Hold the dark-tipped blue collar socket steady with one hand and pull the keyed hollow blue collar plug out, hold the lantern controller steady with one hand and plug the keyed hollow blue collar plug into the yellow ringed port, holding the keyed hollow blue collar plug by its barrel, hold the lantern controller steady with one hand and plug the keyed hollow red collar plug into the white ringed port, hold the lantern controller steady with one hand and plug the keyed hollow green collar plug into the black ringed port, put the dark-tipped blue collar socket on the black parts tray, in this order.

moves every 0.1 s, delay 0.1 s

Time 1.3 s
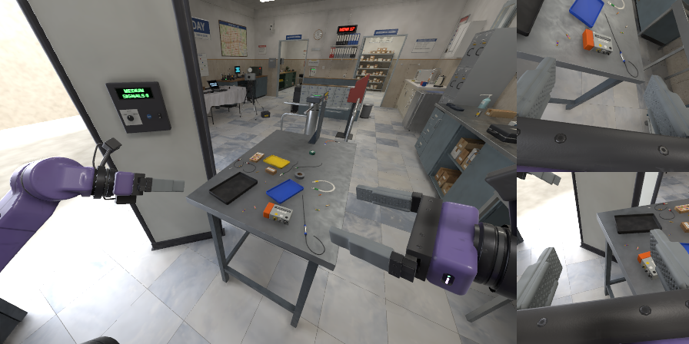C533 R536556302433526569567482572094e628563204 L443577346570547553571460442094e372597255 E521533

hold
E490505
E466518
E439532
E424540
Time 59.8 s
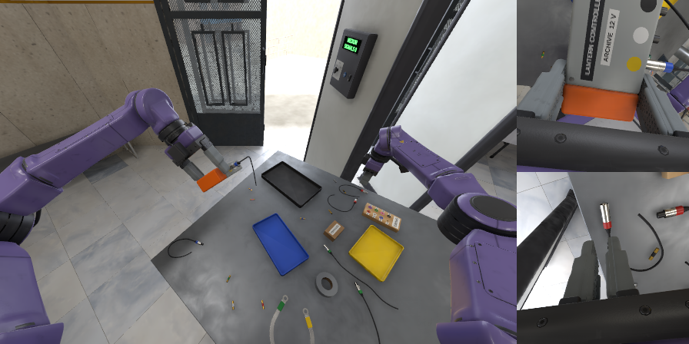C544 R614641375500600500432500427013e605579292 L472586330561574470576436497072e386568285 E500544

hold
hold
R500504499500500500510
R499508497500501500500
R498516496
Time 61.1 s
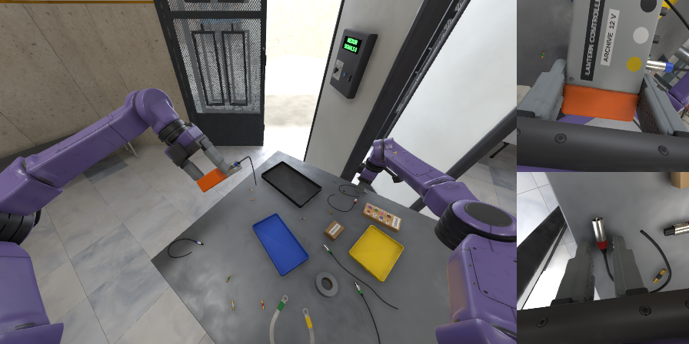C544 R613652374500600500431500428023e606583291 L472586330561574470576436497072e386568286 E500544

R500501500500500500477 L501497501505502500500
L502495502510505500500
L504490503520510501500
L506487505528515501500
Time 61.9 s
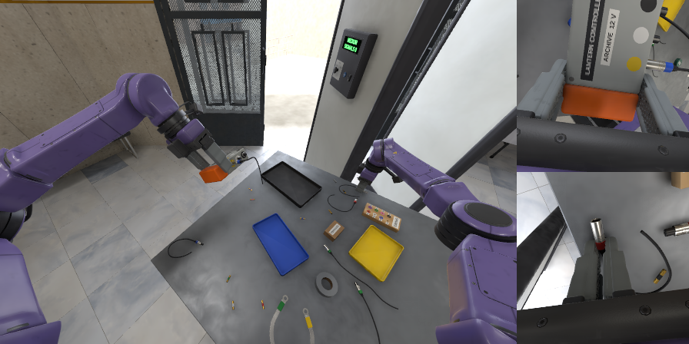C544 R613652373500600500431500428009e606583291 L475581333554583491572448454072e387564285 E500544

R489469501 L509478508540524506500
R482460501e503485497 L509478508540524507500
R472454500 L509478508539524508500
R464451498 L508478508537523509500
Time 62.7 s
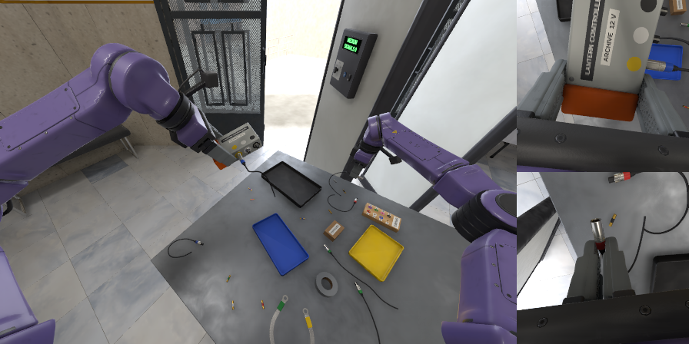C544 R596627373500600500431500428009e607573290 L480569337547582533540513409072e387557282 E500544

R452447484500499500500
R454447482501496500500
R456451482502487501500 L500499499501500500500
R456457482504478501500
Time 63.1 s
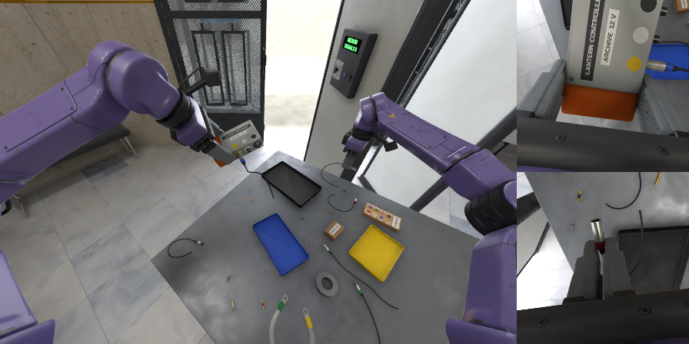C544 R581610368500600501433501426009e607566288 L481568338547581535537518409072e387557282 E500544

R455464483506468501500
R454470484508462500500
R454473483509457499500
R454474483510455499500
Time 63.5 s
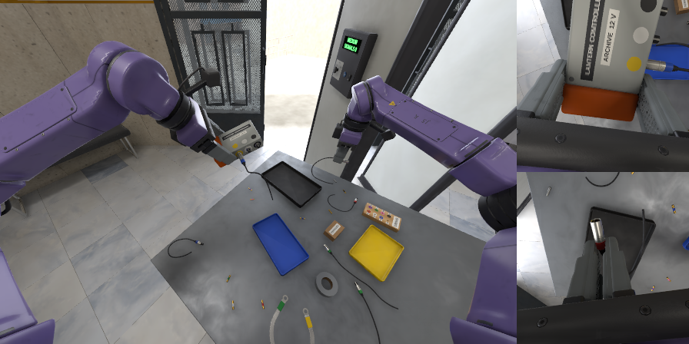C544 R567599363499600508461507408009e607560287 L481568338547581536537519409072e387557282 E500544

R454474481510455498500
R455474480510455498500
R455475479511455497500
R455475478512455496500
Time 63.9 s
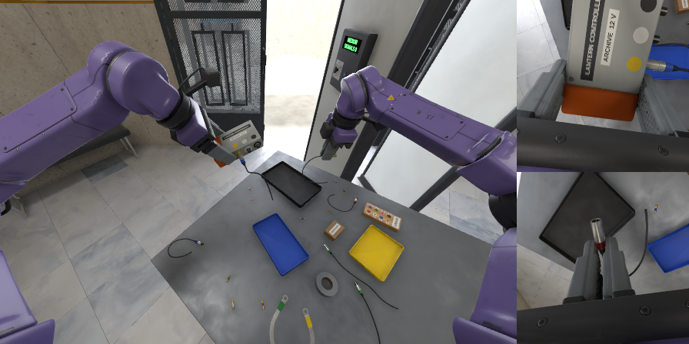C544 R552591358495598517509518402009e607557285 L481568338547581536537519409072e387557282 E500544

R456476477512455495500
R456475475512455494500
R457476474513456493500
R457476473513456493500
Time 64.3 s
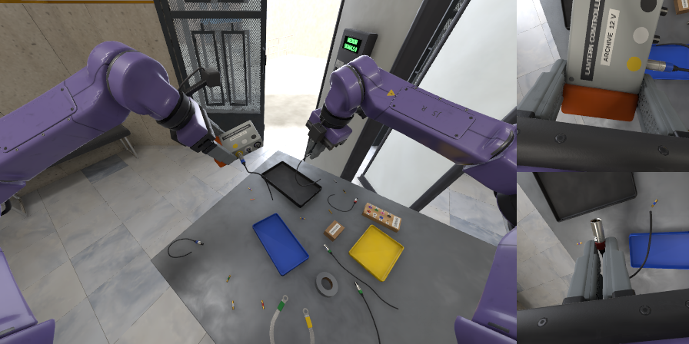C544 R538583351490596526555528421009e606553284 L481568338547581536537519409072e387557282 E500544

R458477472514456492500
R458477472514456491500
R459477470515457491500
R460478470515457490500
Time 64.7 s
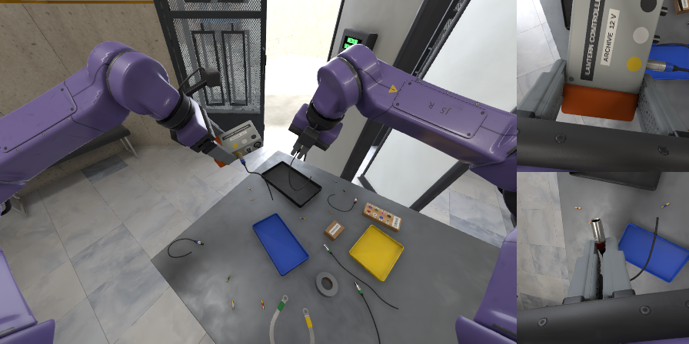C544 R525576342484593534587530461009e604549284 L481568338547581536537519409072e387557282 E500544

R461478469516457490500e491491502
R462480468516458489500
R462480467517458488500
R463481466517459488500
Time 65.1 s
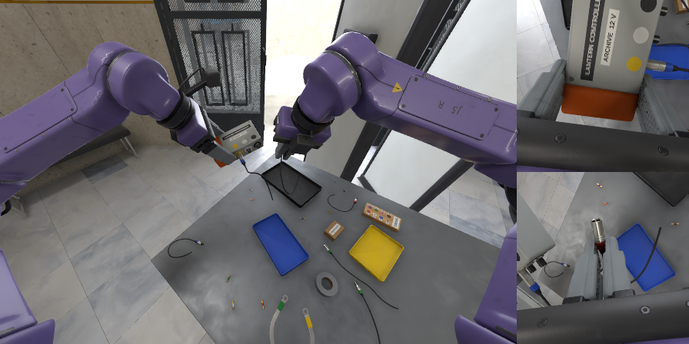C544 R514570334478589540597523503009e601546284 L481568338547581536537519409072e387557282 E500544

R464481468517460488500
R465482471517463488500
R468483482514470490500
R471485493511477492500
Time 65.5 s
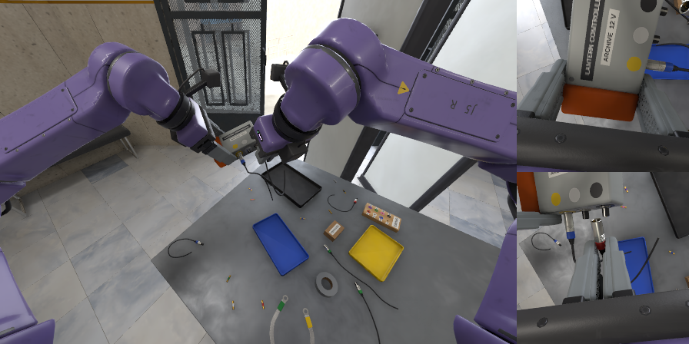C544 R501563323470584546586502551009e597542284 L481568338547581536537519409072e387557282 E500544

R477488504
R483491509503493498500
R491495508
R496497505
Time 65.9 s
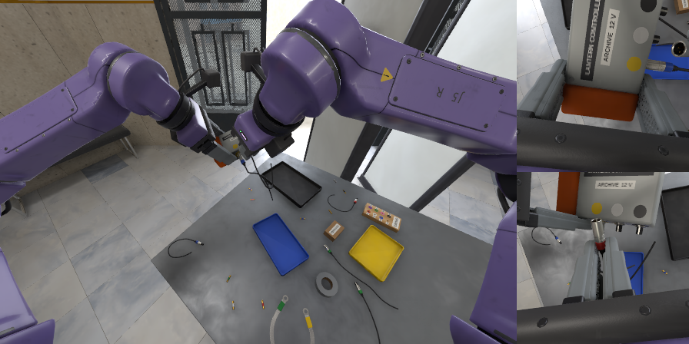C544 R494559324468582547577494564009e592539285 L481568338547581536537519409072e387557282 E500544

hold
hold
hold
hold
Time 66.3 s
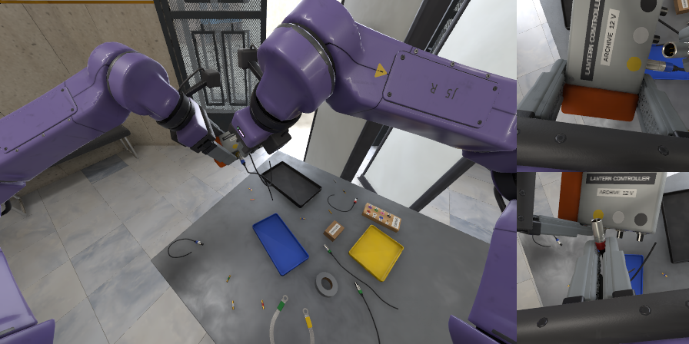C544 R493559325467582547576494564009e590538286 L481568338547581536537519409072e387557282 E500544

hold
hold
hold
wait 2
R503497494496501501500 L501496501503500500500
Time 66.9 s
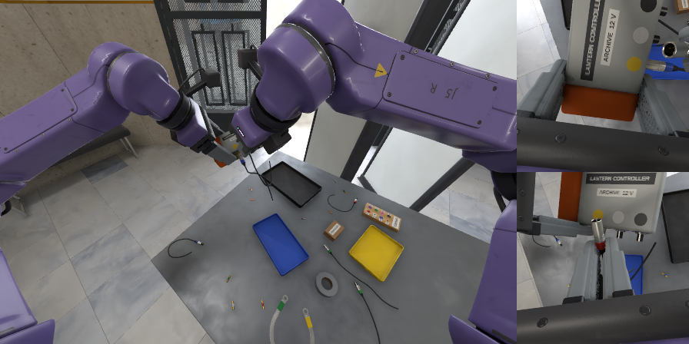C544 R493559325467582547576494564009e590538286 L481568338547581536537519409072e387557282 E500544

R508496489490503504500 L502491503506501500500
R516497483481506509500 L504483506512501501500
R523500481475507514500 L506476509516502502500
R526507488475507517500 L508474510519502503500
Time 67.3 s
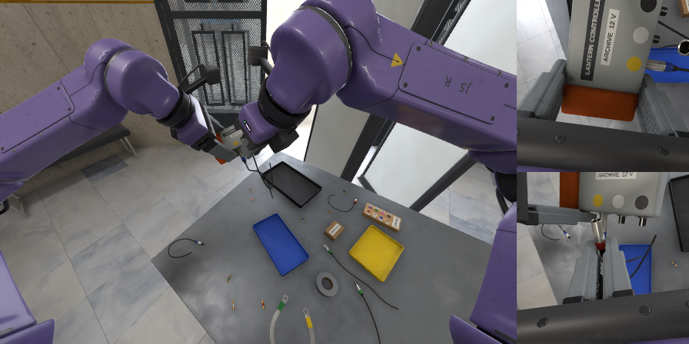C544 R496558321464585538579506561009e593539286 L481565339547578542536526410072e387556282 E500544

R523512499480505517500 L508474510518502502500
R514514511486503514500 L506481508514501501500
R503511519 L502488505
R496507520 L500493502504500500500
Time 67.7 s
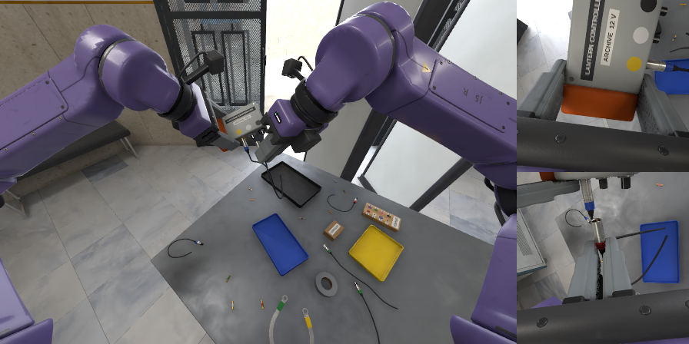C544 R502561320452585523579530554009e601549286 L483558342546571553534541415072e388554282 E500544

R494504516499500502500
R495502510 L499498500501500500500
hold
hold
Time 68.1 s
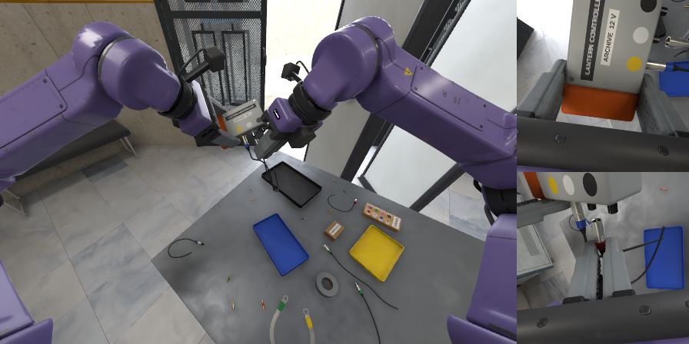C544 R501563326449584520578535552009e601552288 L484557342546570555534544417072e389553282 E500544

hold
hold
hold
hold
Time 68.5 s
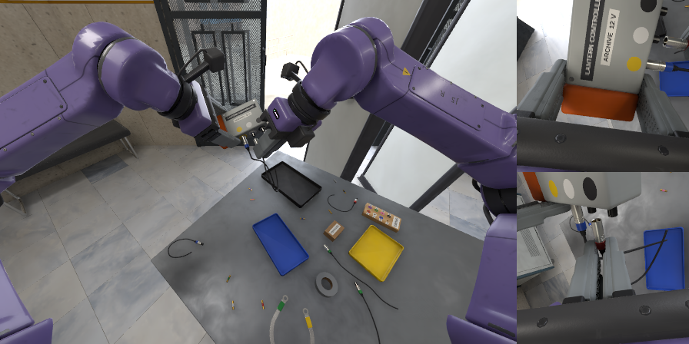C544 R501563326449583521578535552009e601552288 L483557342546569556534544417072e388553282 E500544

hold
hold
hold
hold
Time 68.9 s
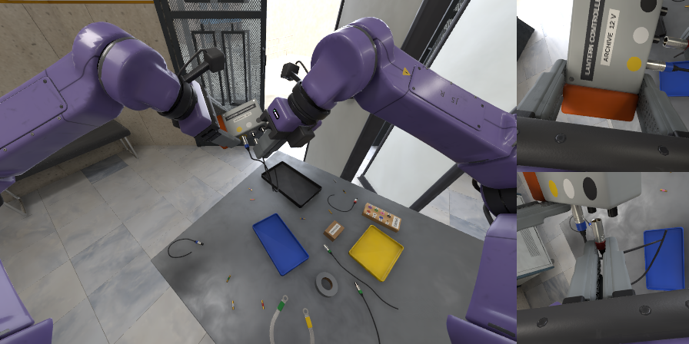C544 R501563326449583521578535552009e601552288 L483557342546569556534544417072e388553282 E500544

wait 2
R500499500501500501500
R499498500502500502500
hold
R499498501
R499498502501500500500
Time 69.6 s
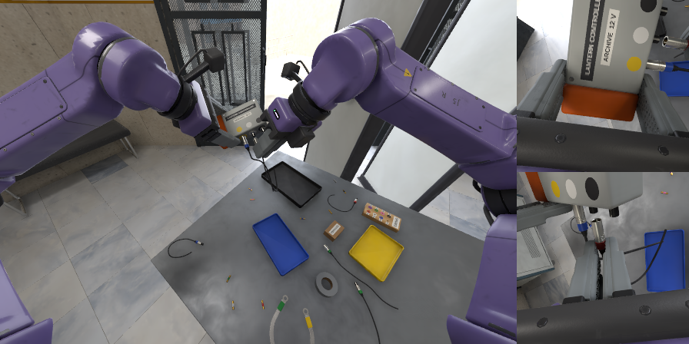C544 R501563327448582522577535553009e601552288 L483557342546569556534544417072e388553282 E500544

R499498503
R499498503
R499498503 L501500499
R499497504 L501500498500501500500
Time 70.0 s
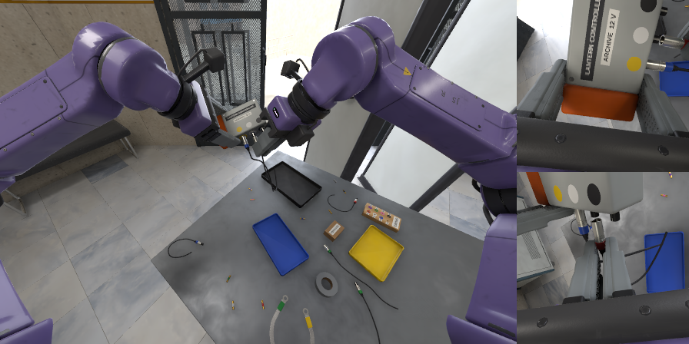C544 R500562327448582522577535553009e601552288 L483557342546569556534544417072e388553282 E500544

R498497504501500501500 L502501497
R498496505502501501500 L502501496499502501500
R498496505 L502502495499503501500
R498495506 L503502495499504502500
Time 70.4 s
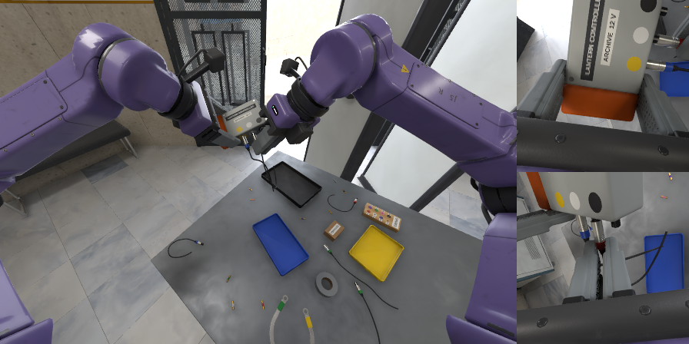C544 R500562328448582522577535553009e600552288 L483557342546569556534544417072e388553282 E500544

R498495507502501501500 L503503494499505502500
R498495508 L503504494
R498495509503501502500 L504504493499506502500
hold
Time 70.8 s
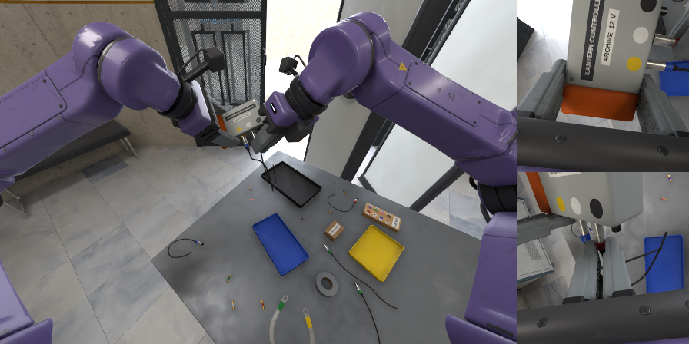C544 R500561329448582523577534553009e599551289 L484557342546570555533545417072e388553282 E500544

hold
hold
R499496505
hold
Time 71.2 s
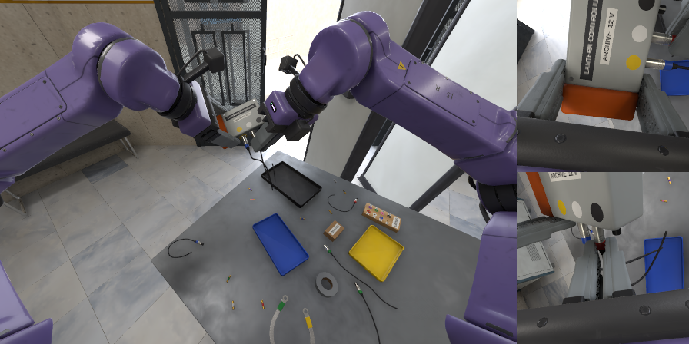C544 R499561330447582523577535553009e599551289 L483557342546569555532545417072e388553282 E500544

hold
R499497503501501501500 L503502495499504501500
R499498502501500501500 L502501496499503501500
R500499501500500500500 L501501497500502501500
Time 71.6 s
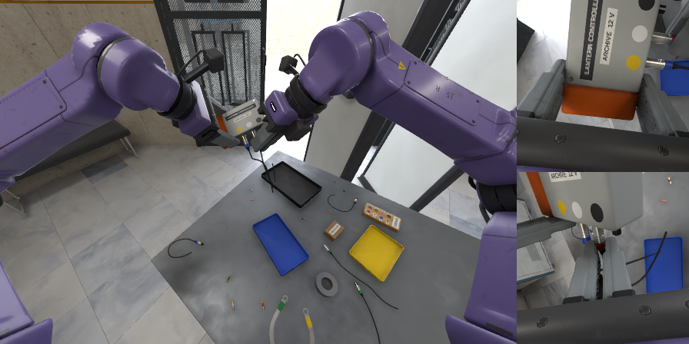C544 R499561330447582523577535553009e599551289 L483557342546569555532545417072e388553282 E500544

R500500500 L500500498500501500500
R500500499500500500500 L500500499
R500500499500500500500 L500499500500500500500
hold
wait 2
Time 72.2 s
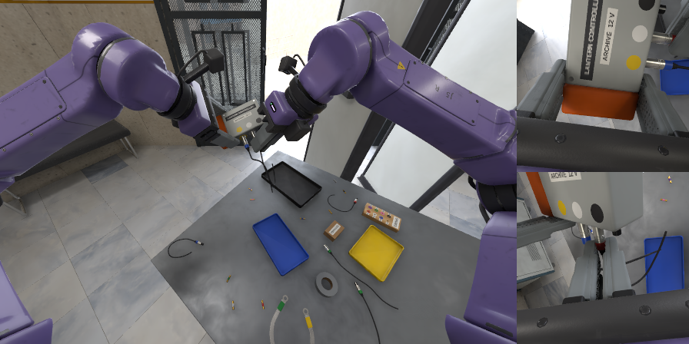C544 R499561330448582523577535553009e599551289 L483557342546570555532545417072e388553281 E500544

R500500499500500500510
R500500499500500500506
L500499499
R502500497
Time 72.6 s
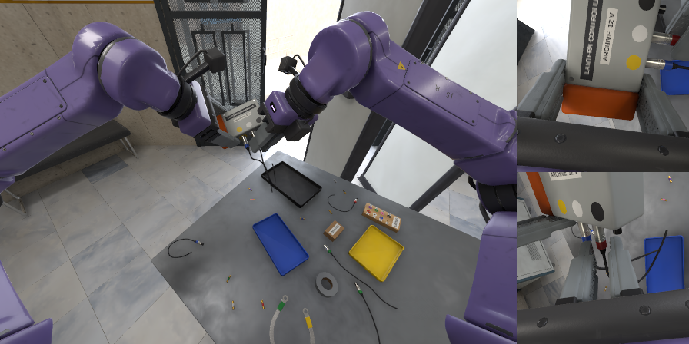C544 R499561330447582523577535553015e599551289 L483557342546570555532545417072e388553282 E500544

R505500493
R508499487
R514496481
R520493476
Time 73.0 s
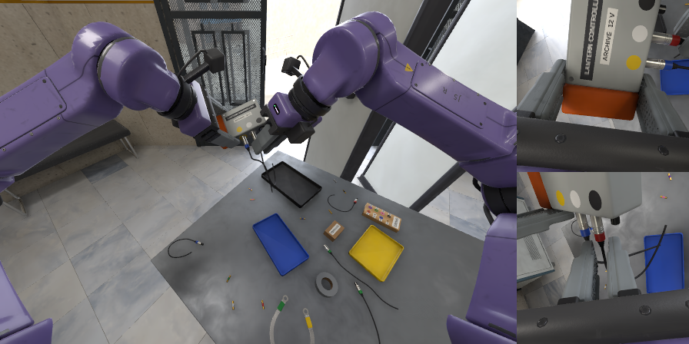C544 R501561327447582523577535553015e601551288 L483557342546570555532545417072e388553281 E500544

R528497476500501498500
R534506478499501496500
R540525486498503492500
R545544493498504489500
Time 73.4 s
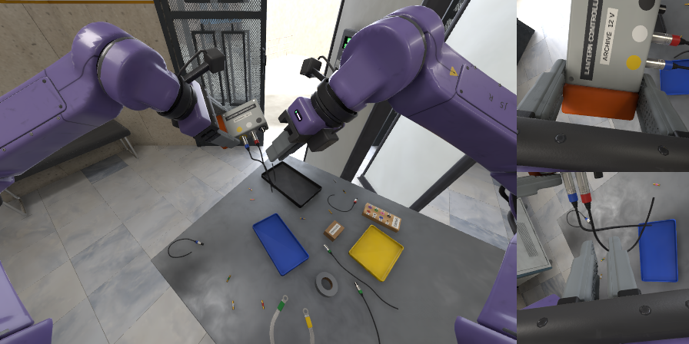C544 R510561320449583523579533552015e607552283 L483557342546570555532545417072e388553282 E500544

R548560497497504486500
R550569498496504485500
R551572496495503484500
R551573493494502483500
